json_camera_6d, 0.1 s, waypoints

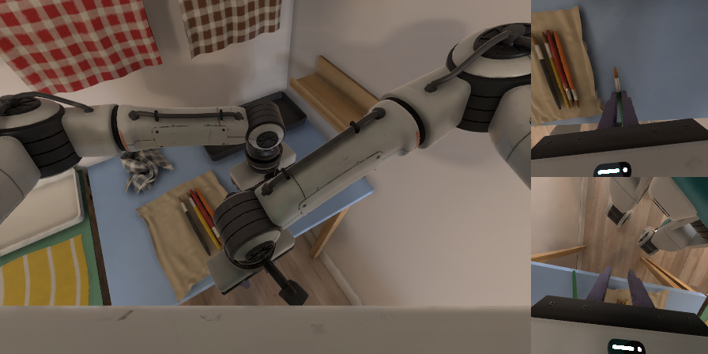R -19 198 478, 1 56 83, -84 45 -30, 40. L -4 61 589, 0 56 83, 82 -47 32, 11. Base. Head 0 56. Camera 569, 0 -56 -83
{"right": {"position": [-0.019, 0.198, 0.478], "rotation": [0.540, 0.697, -0.473, -0.842, 0.452, -0.295], "gripper": 0.040}, "left": {"position": [-0.004, 0.061, 0.589], "rotation": [-0.572, -0.681, 0.457, 0.820, -0.472, 0.322], "gripper": 0.011}, "base": [0.000, 0.000, 0.000], "head": [0.000, 0.976]}

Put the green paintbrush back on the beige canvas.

{"right": {"position": [-0.019, 0.198, 0.479], "rotation": [0.531, 0.699, -0.478, -0.847, 0.445, -0.291], "gripper": 0.040}, "left": {"position": [-0.056, 0.054, 0.583], "rotation": [-0.570, -0.678, 0.464, 0.822, -0.474, 0.316], "gripper": 0.006}, "base": [0.000, 0.000, 0.000], "head": [-0.003, 0.973]}
